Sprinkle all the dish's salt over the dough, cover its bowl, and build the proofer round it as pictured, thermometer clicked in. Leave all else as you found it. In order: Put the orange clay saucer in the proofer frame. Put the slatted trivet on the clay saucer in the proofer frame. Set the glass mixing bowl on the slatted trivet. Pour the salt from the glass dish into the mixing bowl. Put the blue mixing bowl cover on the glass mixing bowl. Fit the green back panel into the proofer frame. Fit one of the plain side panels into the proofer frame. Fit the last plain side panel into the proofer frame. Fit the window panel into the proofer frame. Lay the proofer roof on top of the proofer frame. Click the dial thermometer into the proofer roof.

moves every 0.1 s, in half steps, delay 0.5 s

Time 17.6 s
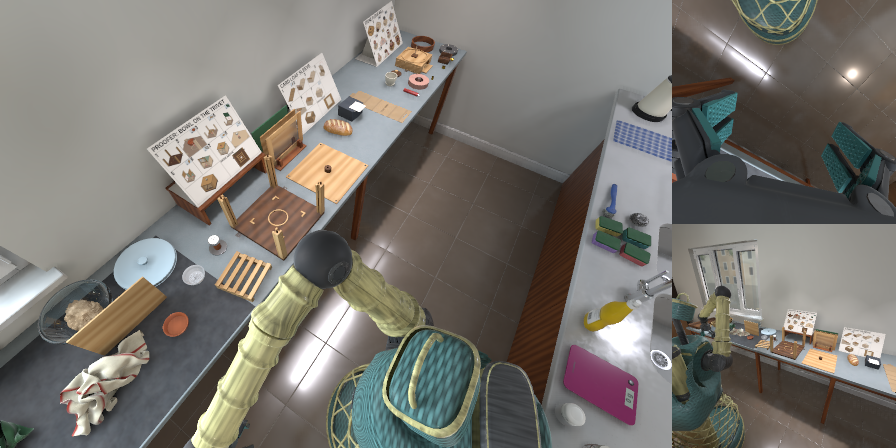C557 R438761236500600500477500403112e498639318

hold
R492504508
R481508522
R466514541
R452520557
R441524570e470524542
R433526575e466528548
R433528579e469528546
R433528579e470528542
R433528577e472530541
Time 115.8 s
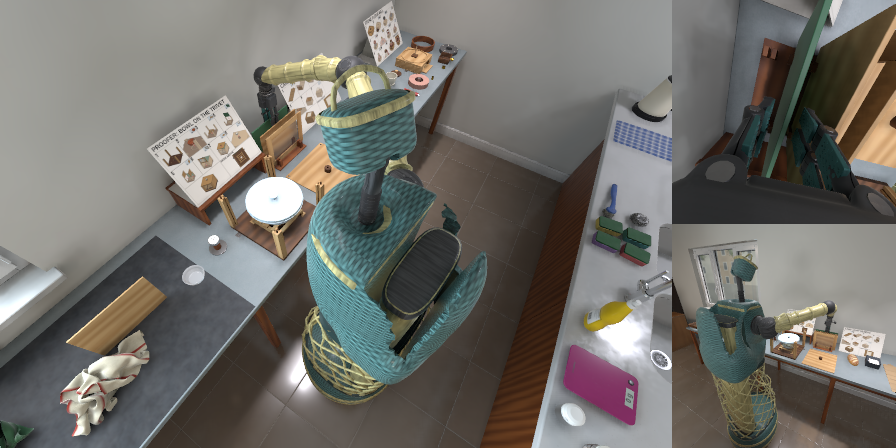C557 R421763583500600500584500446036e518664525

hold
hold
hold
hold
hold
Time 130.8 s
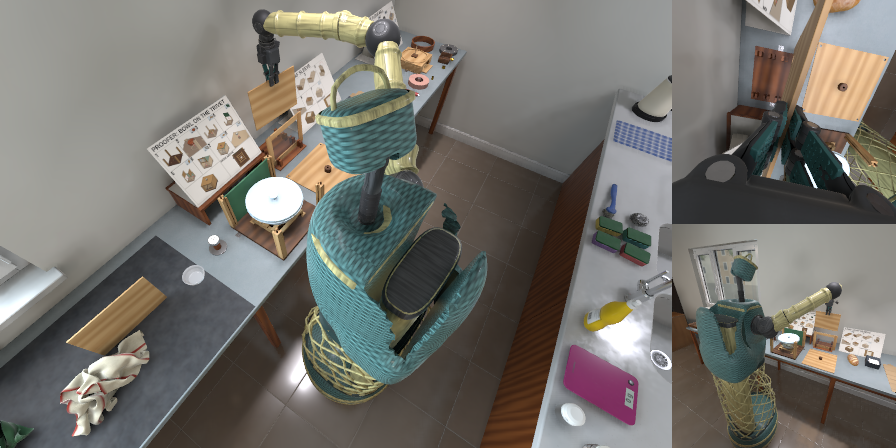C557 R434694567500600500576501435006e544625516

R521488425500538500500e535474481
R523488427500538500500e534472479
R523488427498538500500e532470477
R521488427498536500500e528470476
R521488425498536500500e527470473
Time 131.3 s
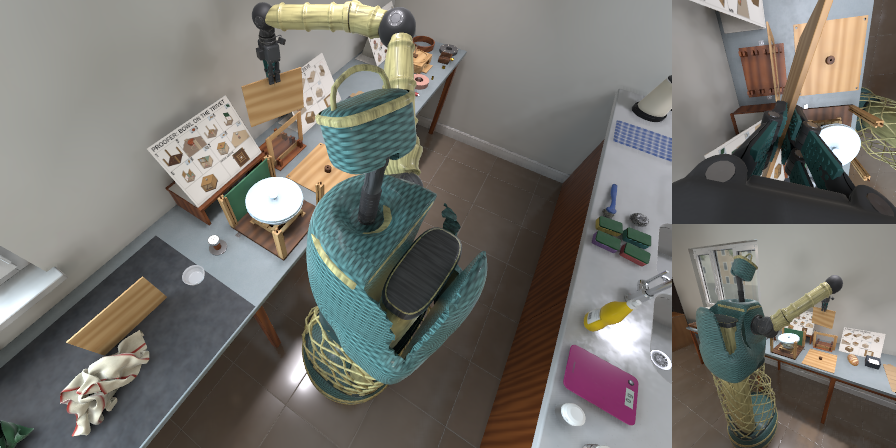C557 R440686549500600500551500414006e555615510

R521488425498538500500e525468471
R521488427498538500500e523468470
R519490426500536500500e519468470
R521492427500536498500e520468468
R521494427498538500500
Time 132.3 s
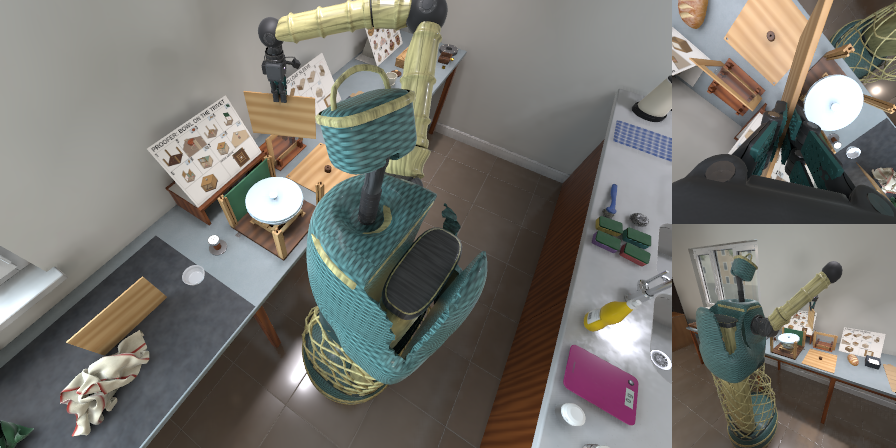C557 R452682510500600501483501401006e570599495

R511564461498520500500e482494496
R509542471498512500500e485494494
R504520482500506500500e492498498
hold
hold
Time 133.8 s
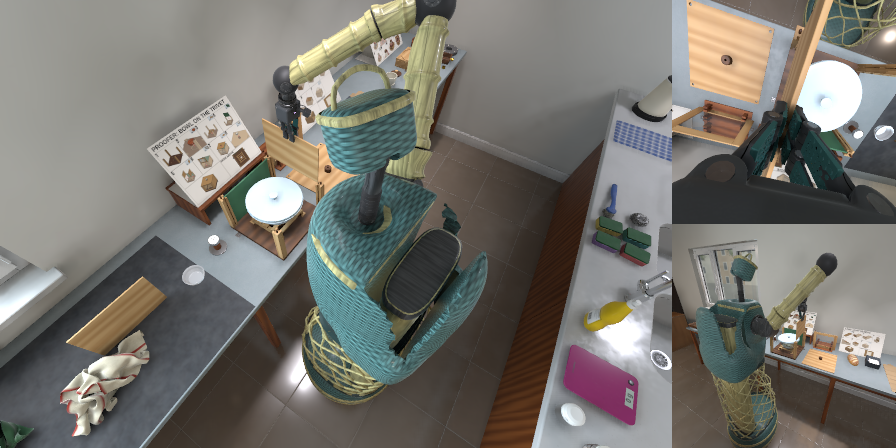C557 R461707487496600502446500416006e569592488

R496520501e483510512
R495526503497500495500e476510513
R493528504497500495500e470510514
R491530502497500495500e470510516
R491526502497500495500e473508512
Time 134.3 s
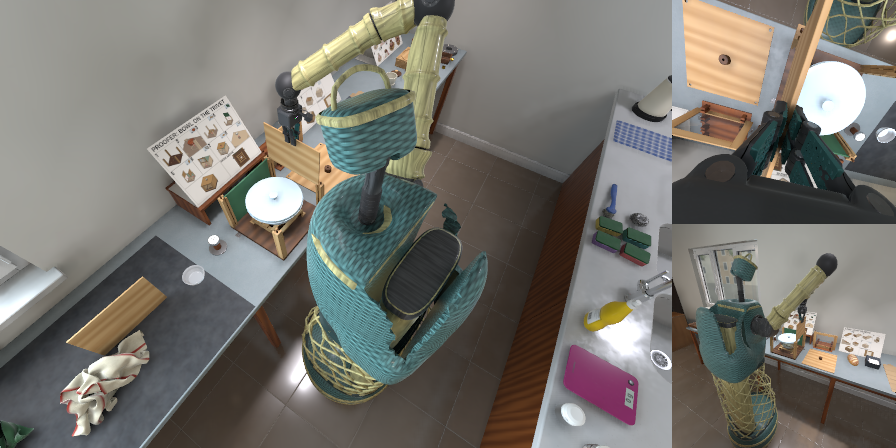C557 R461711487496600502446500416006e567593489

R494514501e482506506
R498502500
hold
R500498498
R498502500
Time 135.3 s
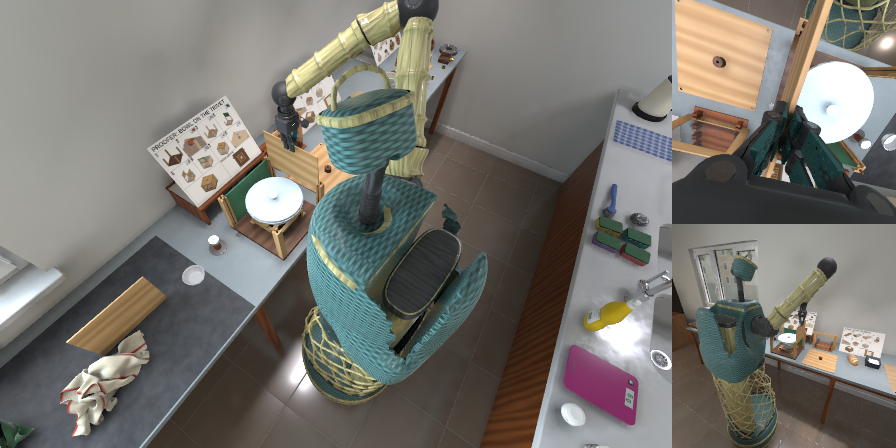C557 R459720488500600499446500416006e559596493

R500574500e451522515
R500572498e449520515
R500570498e447522515
R500564500e452520512
R500552498e459518509
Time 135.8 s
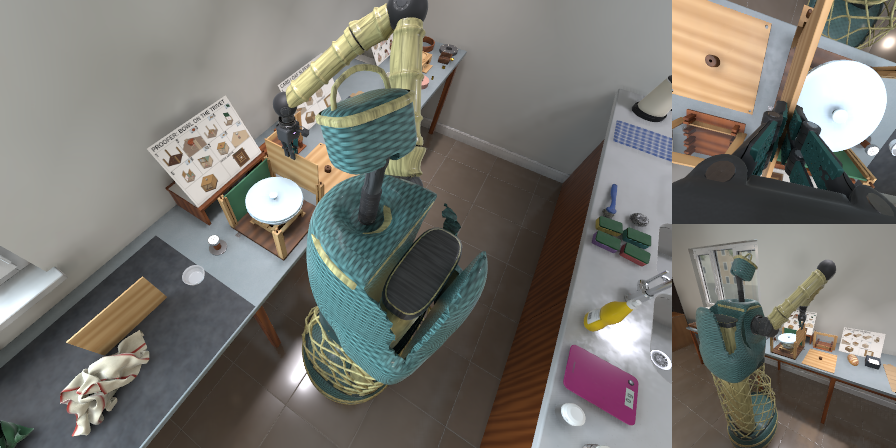C557 R459735489500600499446500416006e549600497

R500538498e470514505
R500526498e477510503
R500512498e489506502
Re496502501
hold
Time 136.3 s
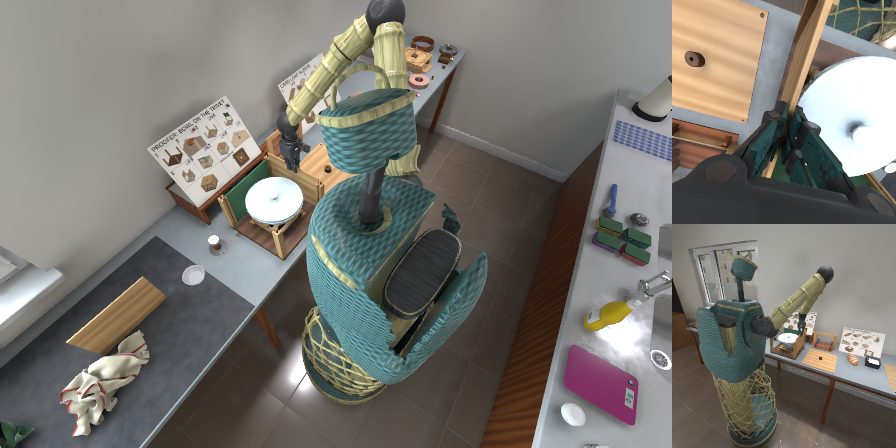C557 R459754489500600499446499416006e536605501

hold
R500500500500500500518
hold
hold
hold
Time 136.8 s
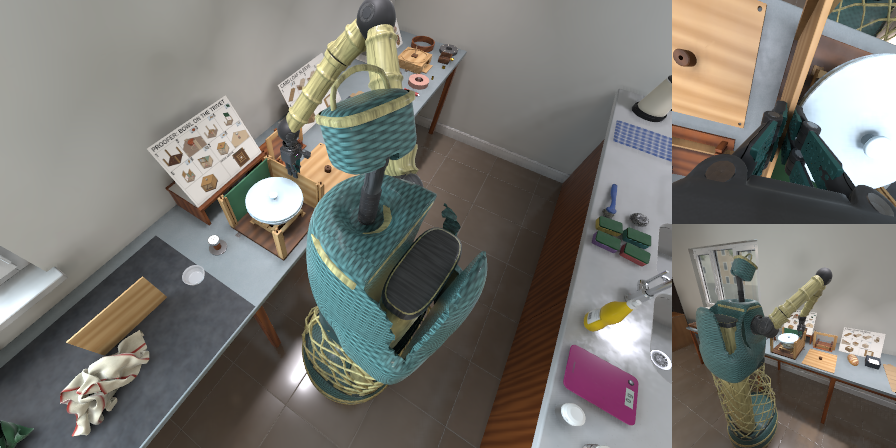C557 R459759488500600499446500416006e532607501

hold
hold
R500474498
R499450498e539482491
R487434493500498500500e540480489
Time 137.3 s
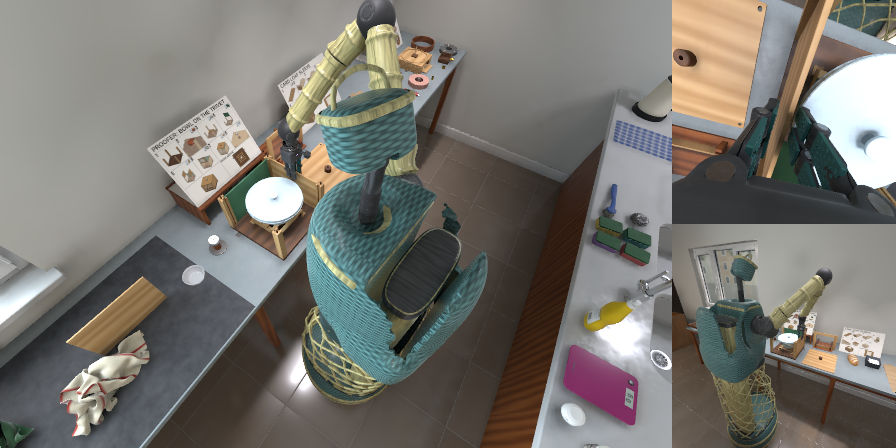C557 R459759489500600499446499416024e533607501

R473434485500494500504e522482487
R438450473500486500500e478490487
R410474463500478498506e438504492
R395486455500476498500e417512493
R396488453500476500500e418514491
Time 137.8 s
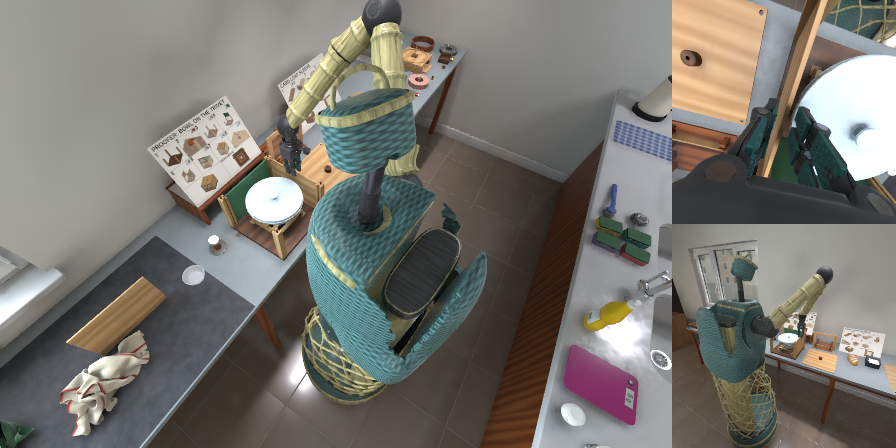C557 R458750488500600499446499416024e539604500

R398486454500476502500e419516487
R400486454500474502504e421518486
R396486453500474502500e421522486
R393486455500476502500e422524484
R397486456500476502500e424524480
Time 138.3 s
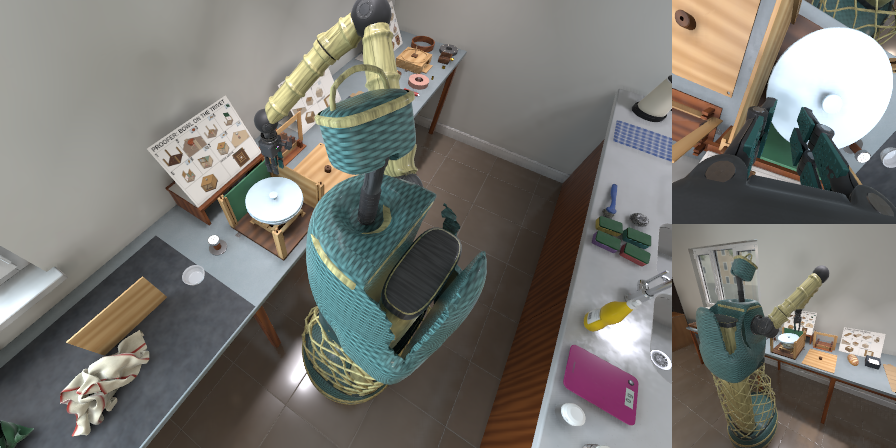C557 R436742478501600500463500407030e524604496

R409488458500478502500e431524480
R430490467500484502500e448520484
R450494478500488502503e464514488
R476498490500494502503e482508496
Re496502499
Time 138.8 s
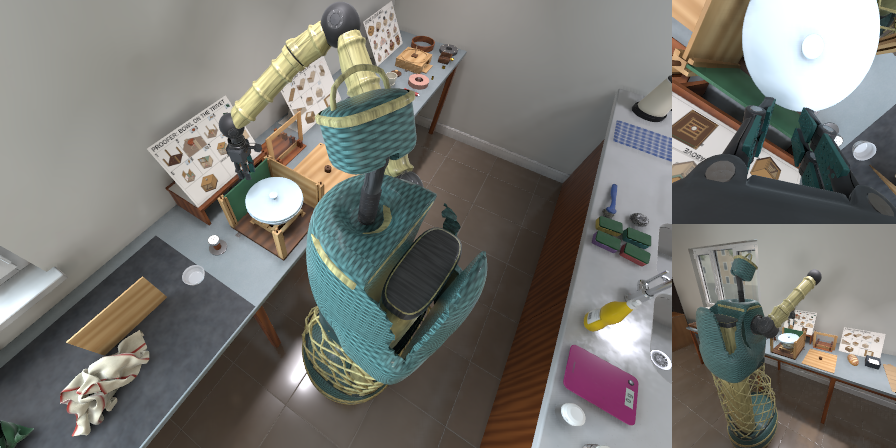C557 R408738466501600500485500401034e502610492

hold
hold
R500498500
hold
R502500500
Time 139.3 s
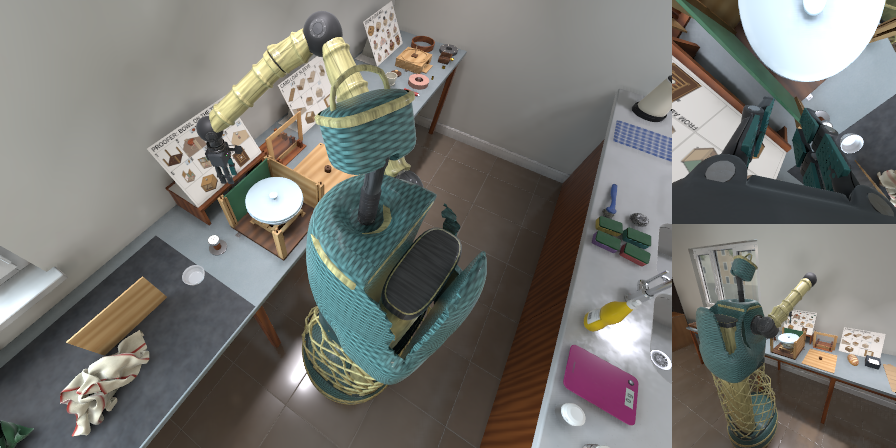C557 R397737461500600499495500400037e494613489

R502500500
hold
B500500501
B500500508
B501500521
R497500497 B503500536
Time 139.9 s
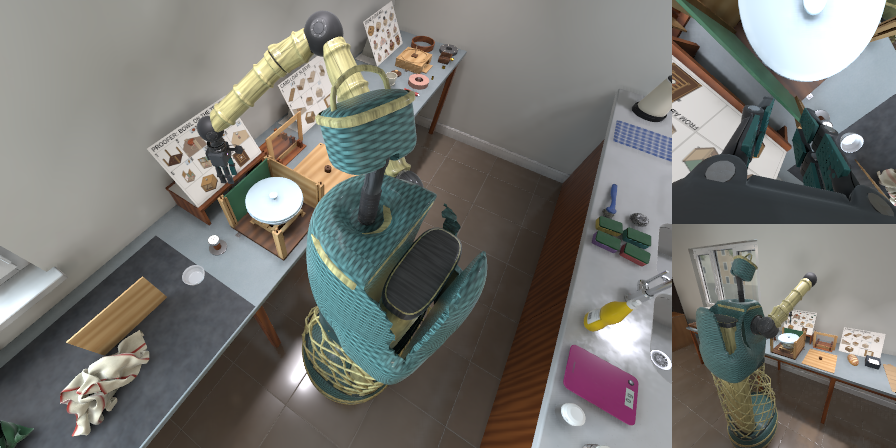C557 R397737461500600499495499400037e494613489

B503500549
R495502495 B504500560
B504500567
B504500572
B505500572
B505500570
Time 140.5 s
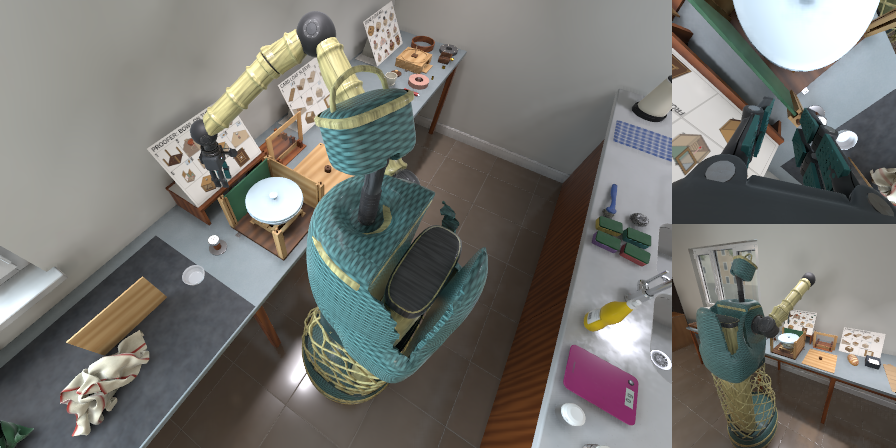C557 R388737451500600499502499400037e479613485

B504500564
B503500554
B503500541
R501498502 B502500528
R501498504500500500500 B501500513
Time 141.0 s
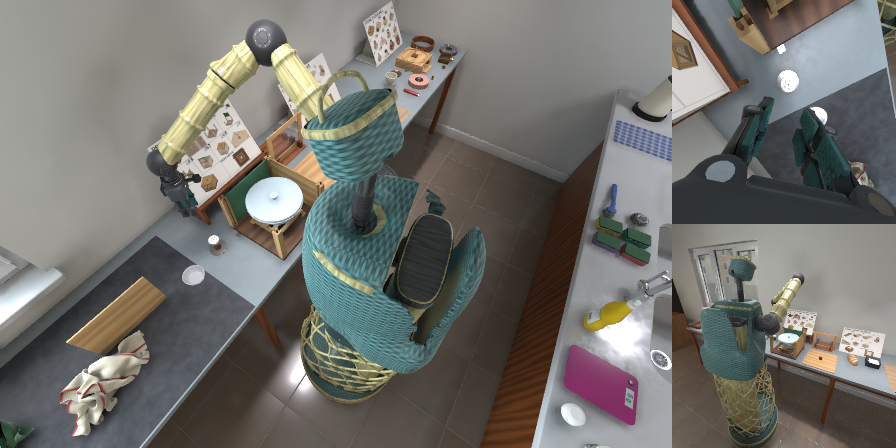C557 R365737411500600499528499404037e444613467

R503498505
hold
hold
hold
R486504480500496500500
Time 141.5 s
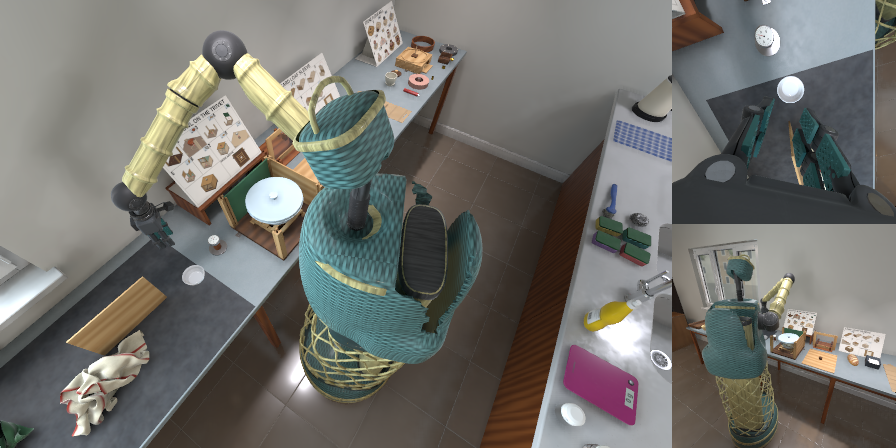C557 R356737384501600500543500410037e428613455

R470510462500490500500
R452516440500484500500
R441520425500478500500e445544444
R435522415500476500500e443552437
R433522415500476502500e444556434
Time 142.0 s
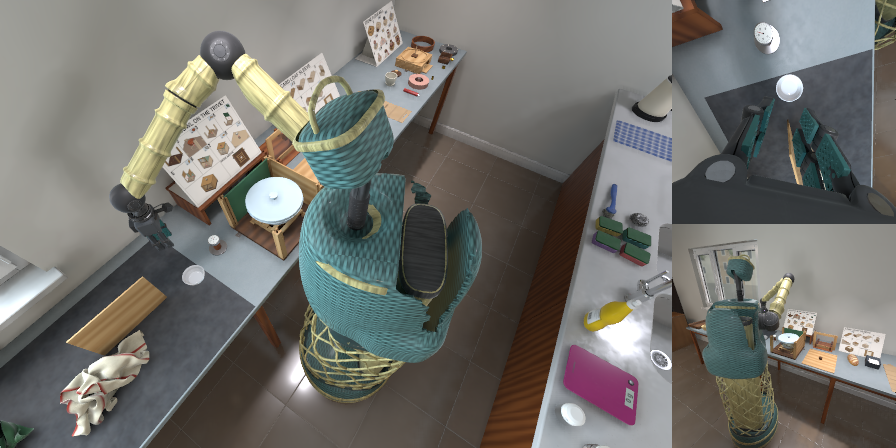C557 R356737384500600500543500410037e427613454

R432522414500476502500e448556431
R432522412500476502500e451558427
R434522413501476502500e454562424
R433522415501478502500
R435522417499478504500
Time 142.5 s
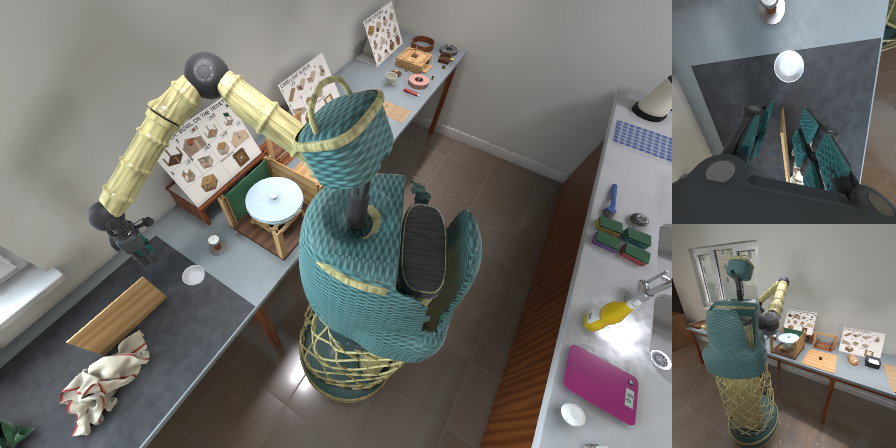C557 R342741366501600500558499419037e413625439

R440520422499478504500
R454516440500482502500
R468510460500490502500e487538460
R484504480500494502500e493522484
hold
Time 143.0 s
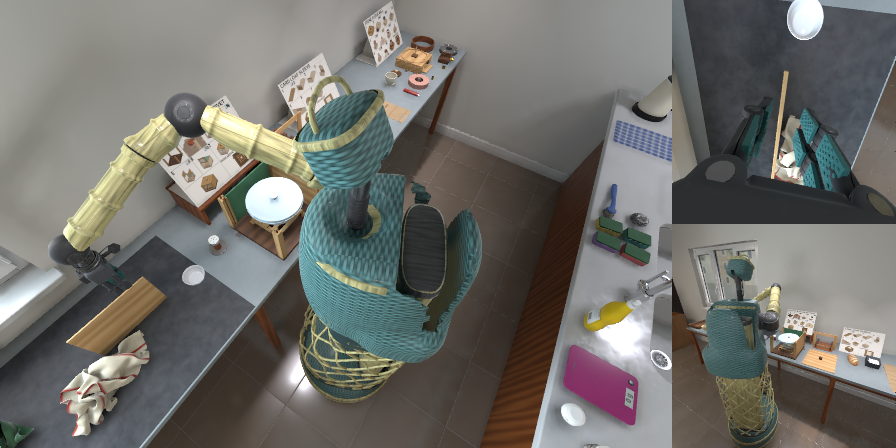C557 R324747343501600501574499433037e401642418

hold
hold
R502520499
R502540499
R502552499500498500500
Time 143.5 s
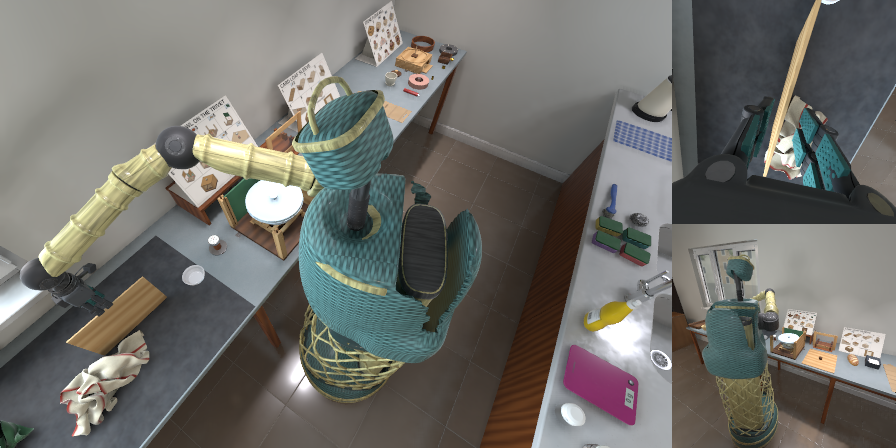C557 R314750331501600500582500442037e398651408

R500548500
R500544500
R502538500
R502522500
R500506500
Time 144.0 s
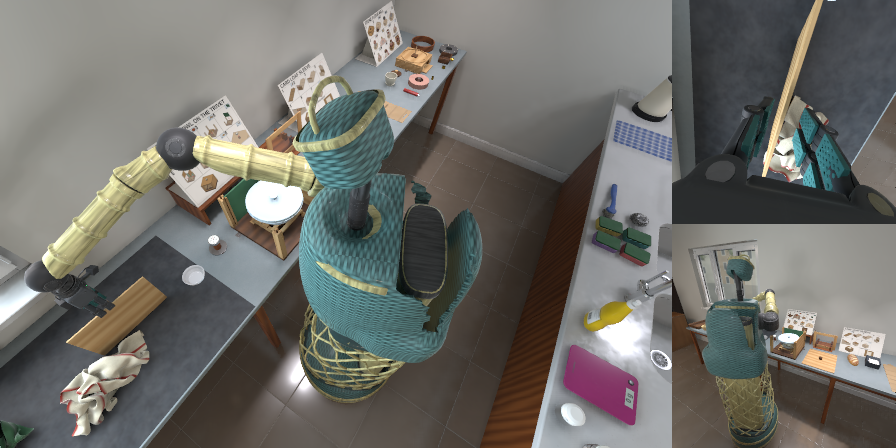C557 R315756331500600500582500443037e397654407

hold
R500500500500500500463
R500500500
hold
hold
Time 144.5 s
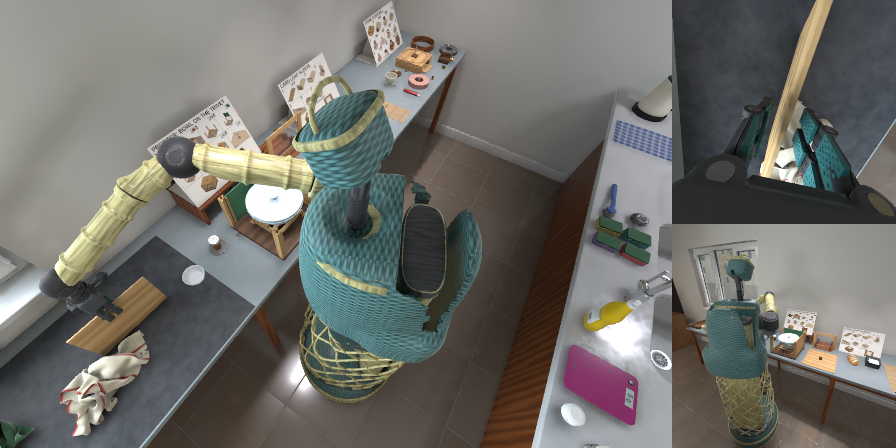C557 R315765331500600500582500443037e396658406

hold
hold
hold
hold
R500476500e504490509
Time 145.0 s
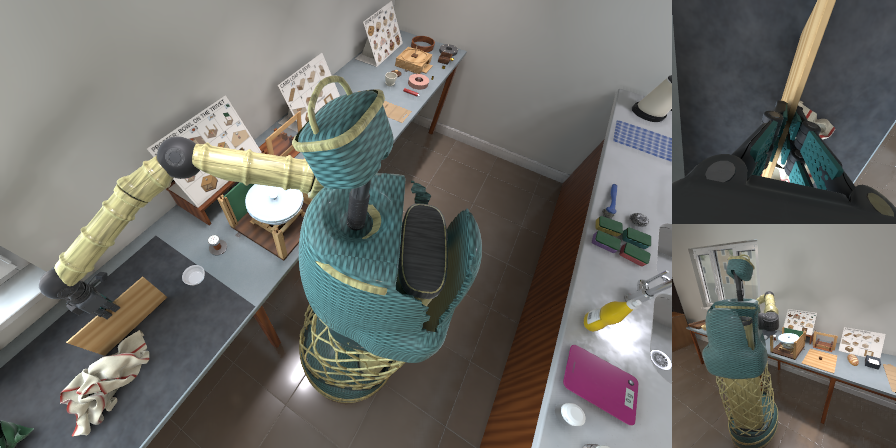C557 R315765331500600500582500443006e396658406

R500450500e507476512
R501428502e512460511
R507418504500502500500e514452511
R515418508500514500500e519442517
R524420514500528500500e522436521
R530418519500536500500
R534418520500538500500
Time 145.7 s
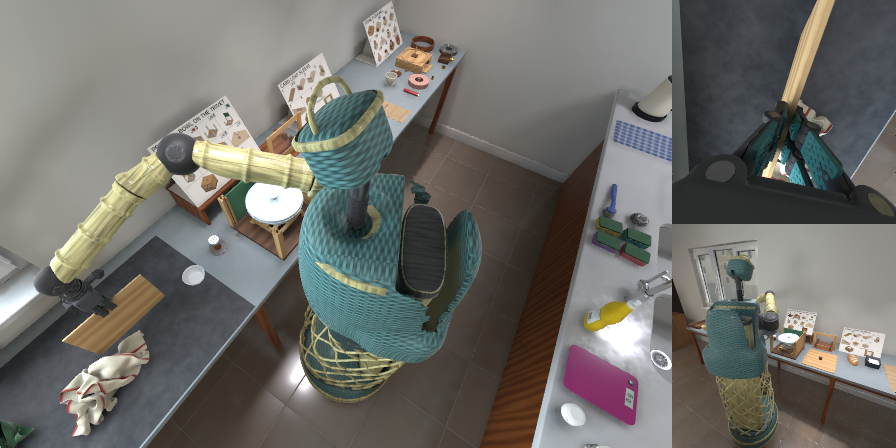C557 R315757331500600500582500443006e397654408

R534418520500538500500
R534416522500538498500
R534416522499536498500e537436525
R534418522500536500500e539440525
R533416524500538500500
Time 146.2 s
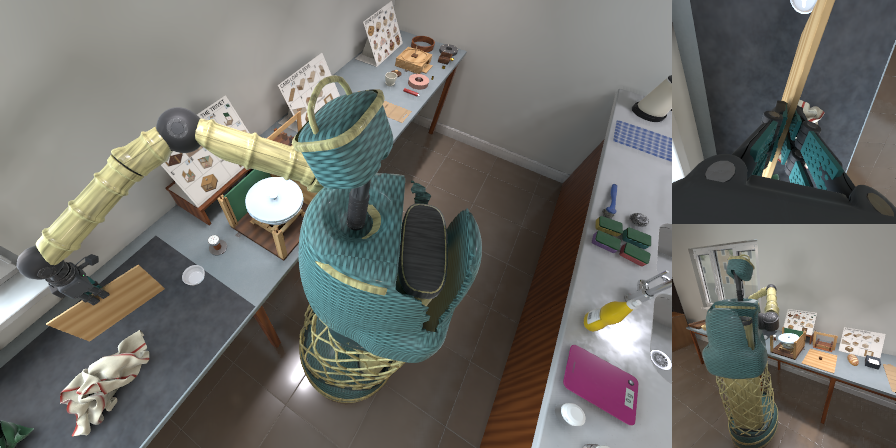C557 R321735335499600500566501425006e404635413

R534418522500538498500
R534420520500536498500
R530426519500534500500
R523442516500526500500e532462514
R516460510500518500500e518478510
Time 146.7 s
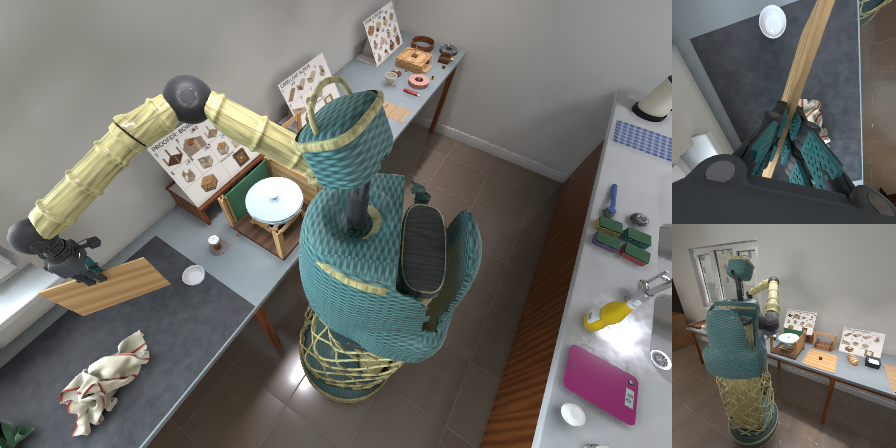C557 R330713341499600500536500407006e415617419

R507482506e509488504
hold
R500498498
hold
R501498502 B500500501
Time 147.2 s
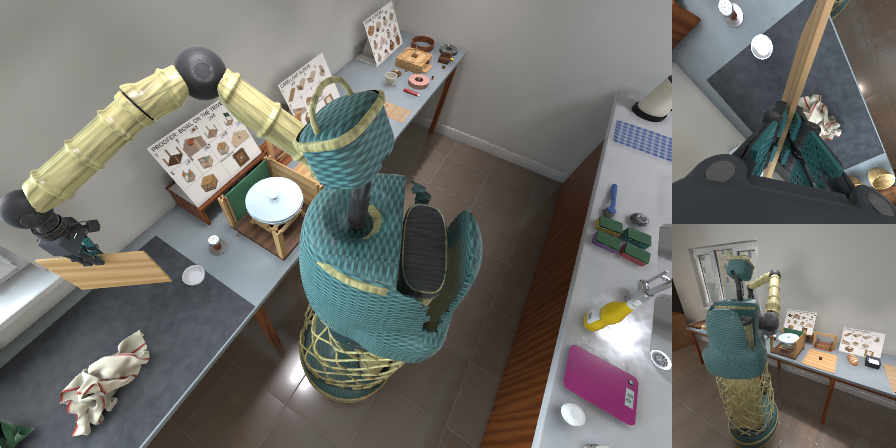C557 R337696346499600500510500400006e425604422

B496500507
B488500519
R503496495 B480499532
R506494491 B473499544
R506496491 B466498552
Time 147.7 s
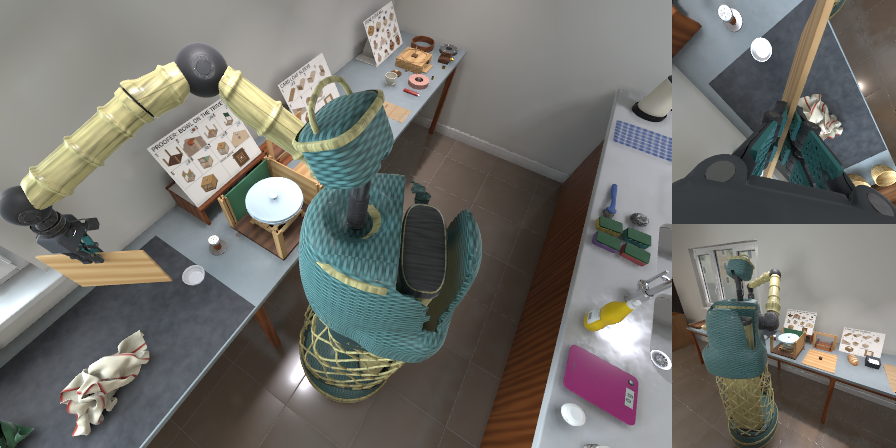C557 R338696346500600500509500400006e425604422

B460498561
R502498499 B456497569
B453497575
R503496495500500500500 B451497576
B451497575
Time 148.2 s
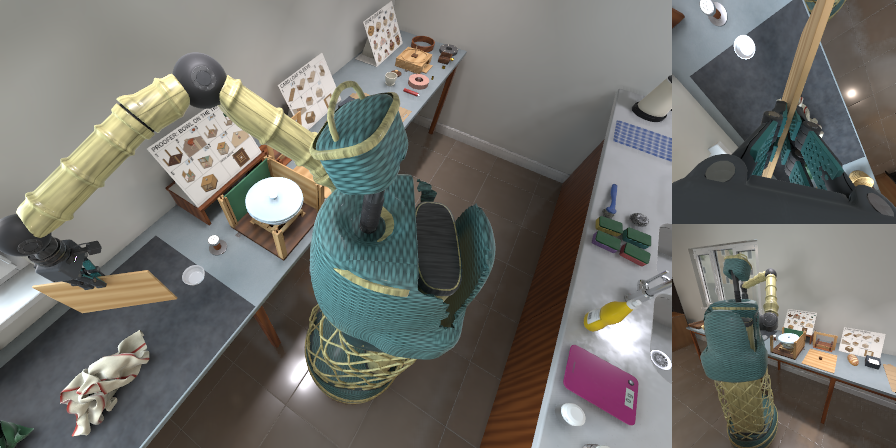C557 R351696319500600500522500403006e428604406

R501498504 B453497574
B456497569
B460498561
B466498552
R497498505 B473499542
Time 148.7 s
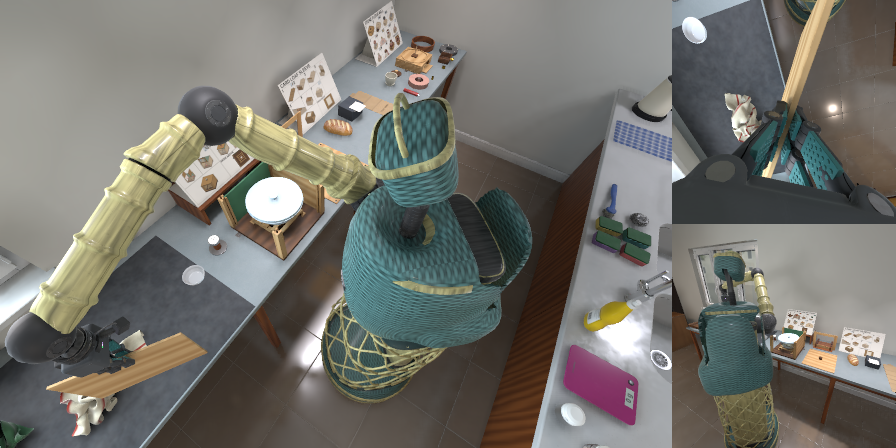C557 R392696270500600500548500412006e442604375

B481499529
B489499517
R495500503 B496499504
B499500493
B500500483
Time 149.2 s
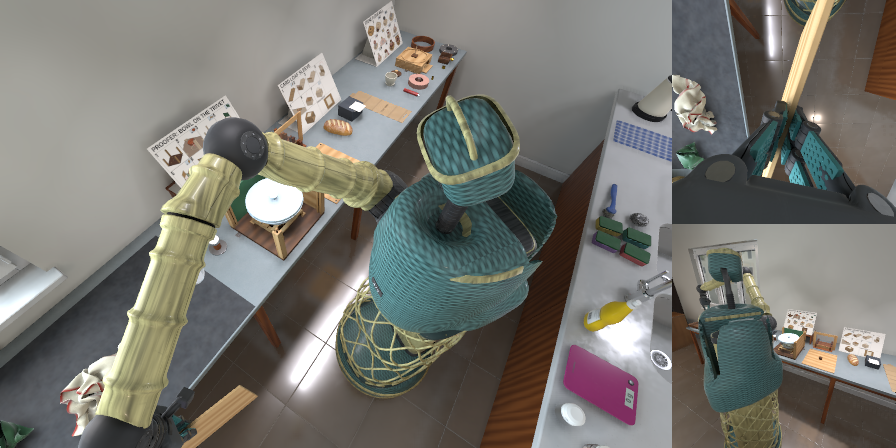C557 R433696242499600500566500425006e459604355

B500500474
R501496504 B500500464
R499498504500502500500 B500500455
B500500447
B500500440
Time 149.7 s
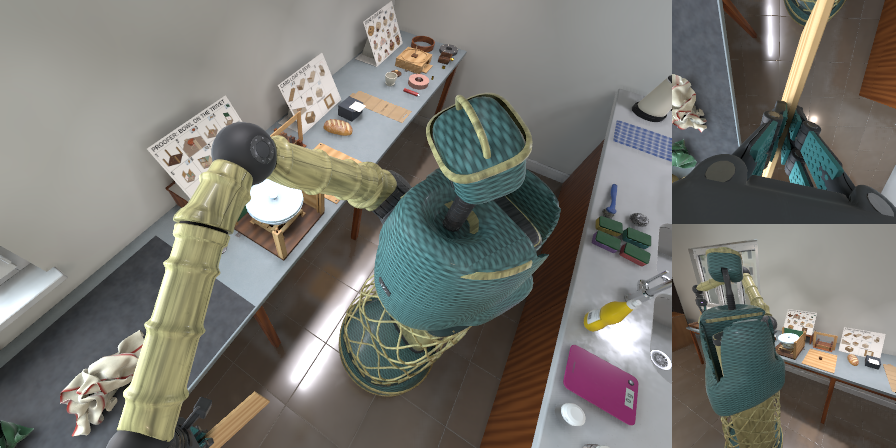C557 R435696243500600500566500425006e461604356

R500498502 B500500433
B499500428
B499500424
B499500421
B499500419
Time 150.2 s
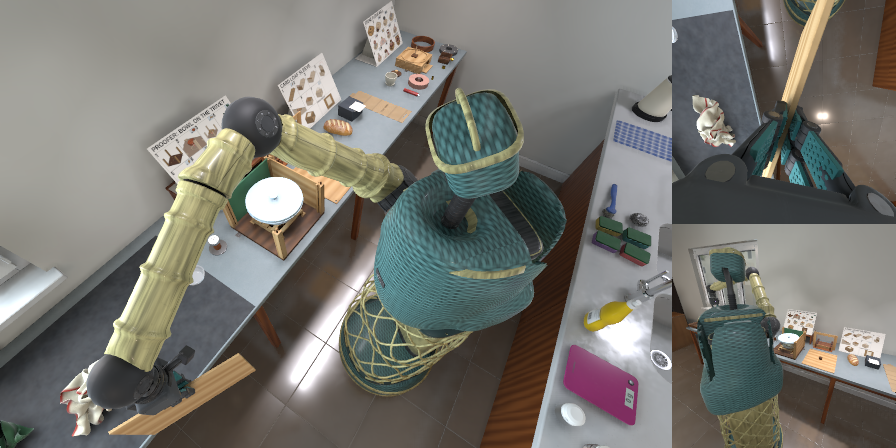C557 R417696272500600500551500414006e463604378

R502498500 B499500418
B499500418
B499500420
B499500424
B499500427
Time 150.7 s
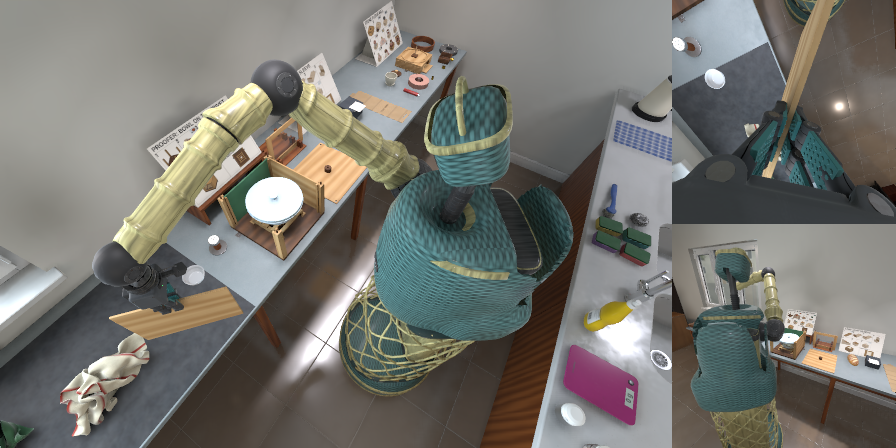C557 R399696324500600500525500403006e473604413

B499499432
B499499438
R500498498 B499499444
B499499453
R499498496 B499499462
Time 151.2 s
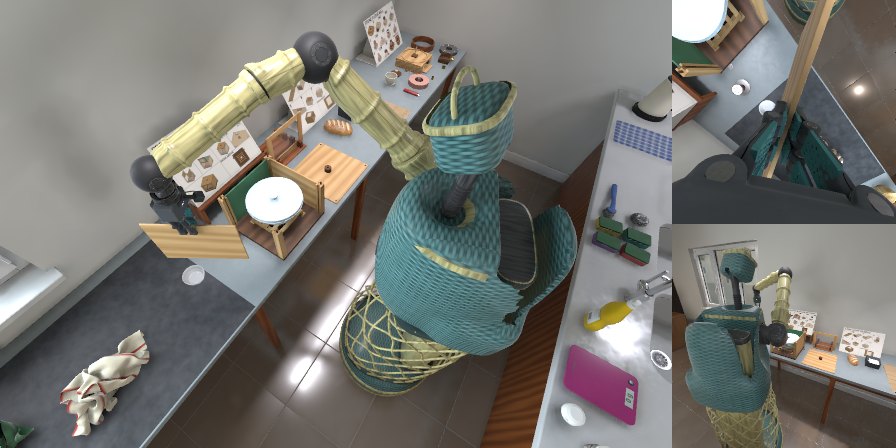C557 R398696381500600500495500400006e494604444

B499499471
R499498496 B500499480
B500499489
R499498496
hold
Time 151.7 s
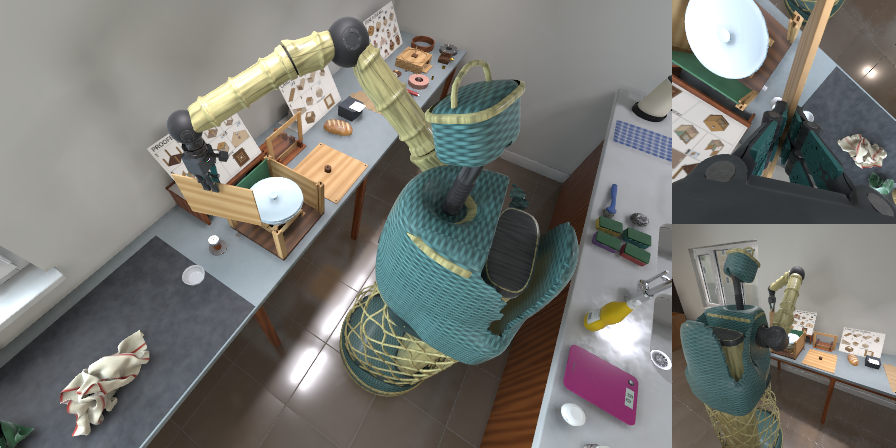C557 R406696417500600500476500403006e513604460

hold
hold
hold
R508504502500506500500 B500500500
R518510504500512500500
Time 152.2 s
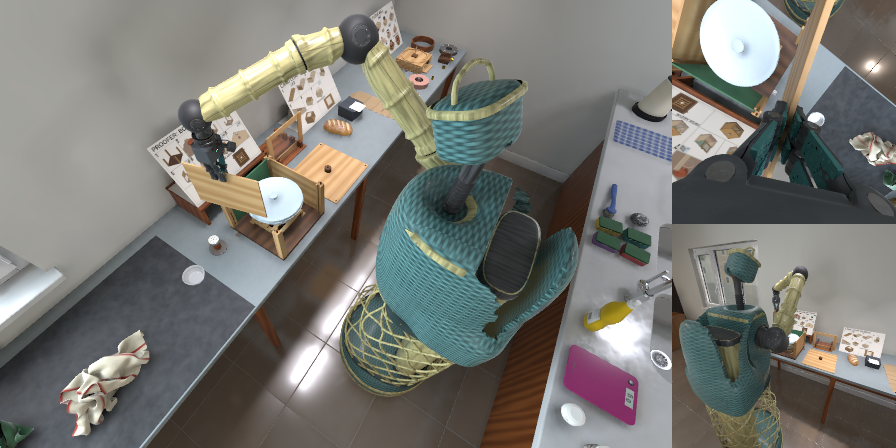C557 R408696423500600500472500404006e517604463

R527516508500520500500
R533520510500524500500
R535524510500526500500
R531522509500524500500
R525516508500520498500
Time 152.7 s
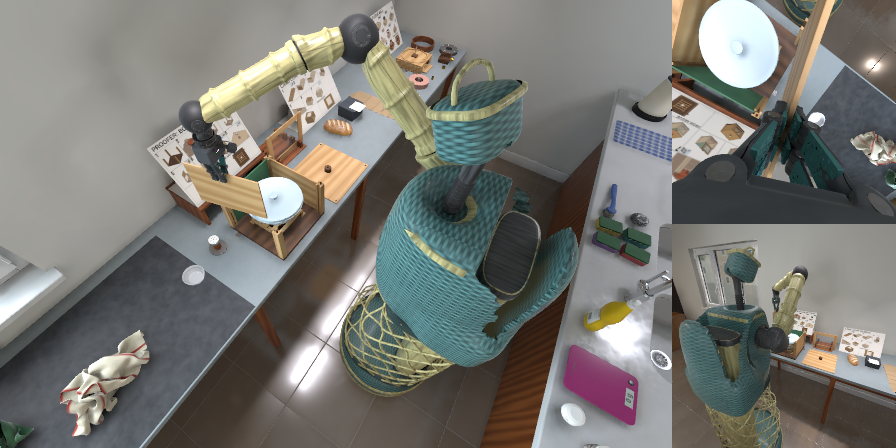C557 R410697424500600500468500405006e518603463

R517512506500514498500
R508504502
hold
hold
R504512501501500502500e501502506
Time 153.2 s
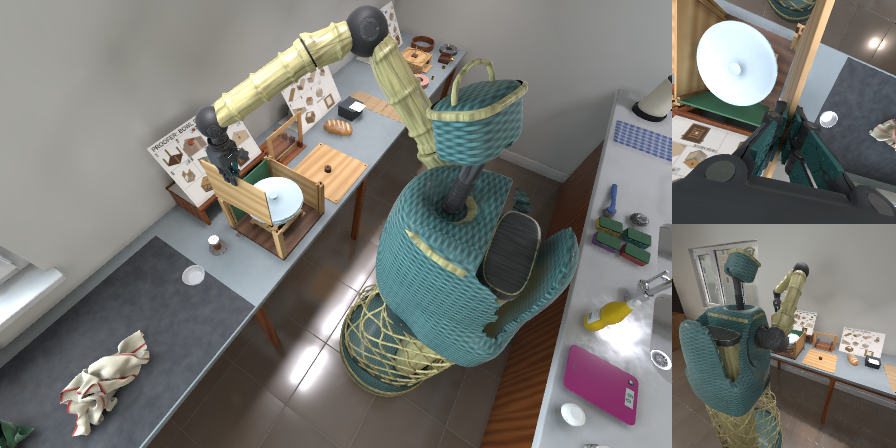C557 R418703427500600500448500415006e523598463

R505524503503500505500
R506526501503498505500
R505518497503498503500
R505514495
R505514495
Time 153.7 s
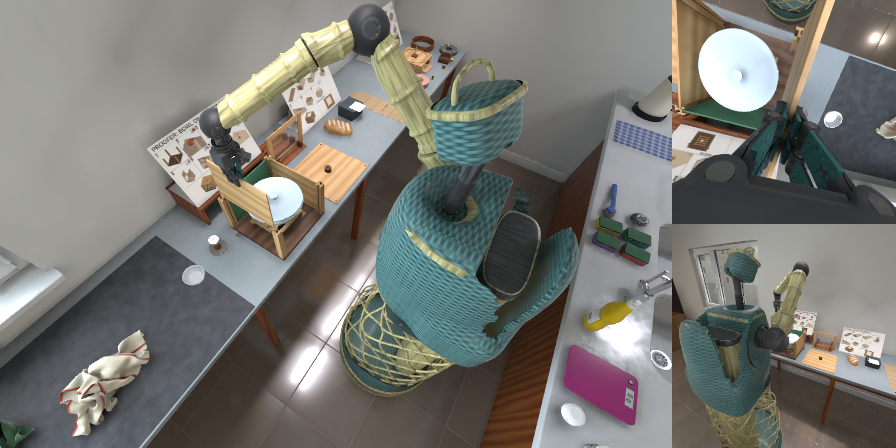C557 R419705427499600501446500416006e523598463

R503516497
R502516499
R500516500
R498520501499500498500
R495526503497500495500
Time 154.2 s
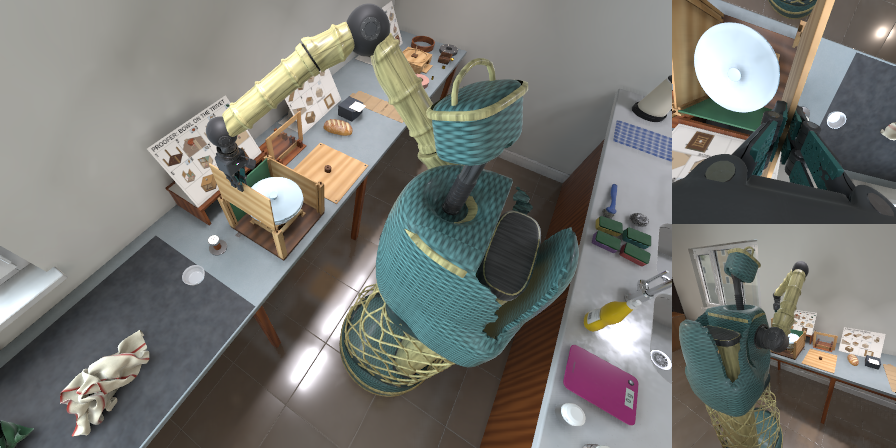C557 R420711427497600503446501416006e523598462

R493532504497500495500e480528516
R493532504497500495500
R495528505497500495500
R497516503
hold
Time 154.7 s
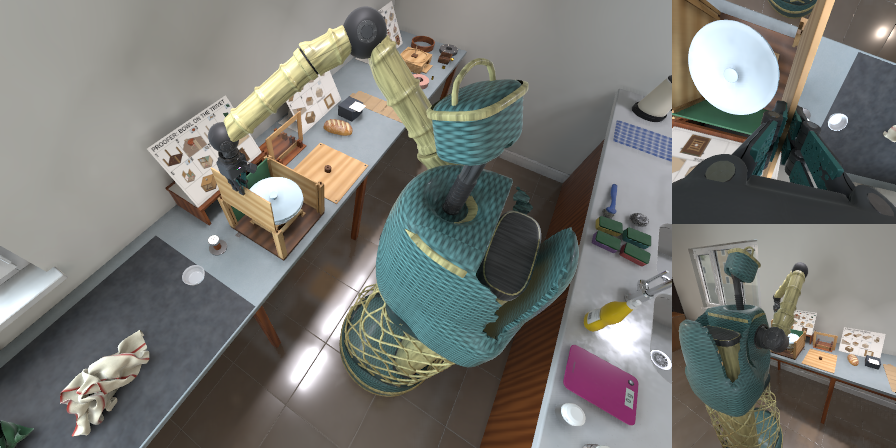C557 R420716427498600502446501416006e520600462

hold
hold
hold
hold
hold
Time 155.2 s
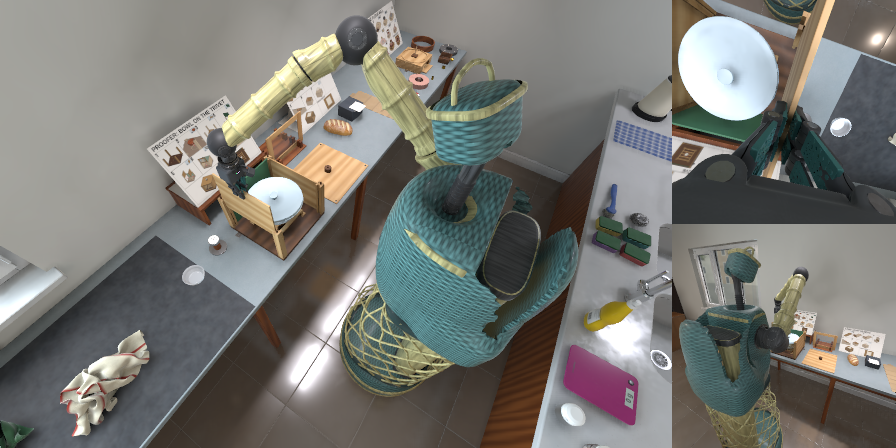C557 R418723428501600500446501416006e516605464

hold
R500520500
R500546500
R500564500
R500570500e473532502
R502572500
